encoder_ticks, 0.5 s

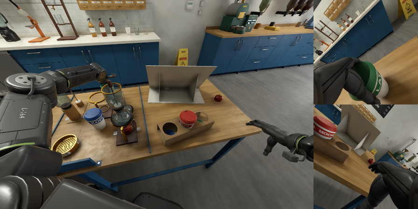R joints 115 92 -125 124 -113 35 -155, 466 -327 909, 18 10 -98, 93 30 20, 81, tips 12 -24 96, 18 103 96, 3 103 97, -10 103 94, -24 99 77. L joints 101 54 -122 57 79 -47 53, 638 530 890, 0 0 -100, -78 -63 0, 81, tips 12 8 104, 18 -95 100, 3 -87 106, -10 -88 102, -24 -87 86. Torso joints 656. Base. Head 16 44. Camera 132 22 1330, 69 20 -70, 28 -96 0
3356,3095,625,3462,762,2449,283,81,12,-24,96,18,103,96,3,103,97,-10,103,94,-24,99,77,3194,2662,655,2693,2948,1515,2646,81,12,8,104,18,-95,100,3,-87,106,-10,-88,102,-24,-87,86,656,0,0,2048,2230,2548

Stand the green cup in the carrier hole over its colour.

3356,3097,626,3462,764,2449,281,81,12,-24,96,18,103,95,3,103,97,-10,103,94,-24,100,76,3324,2706,657,2844,2940,1433,2602,71,10,-10,107,17,-88,103,3,-78,107,-8,-83,103,-24,-86,86,656,0,0,2048,2230,2548
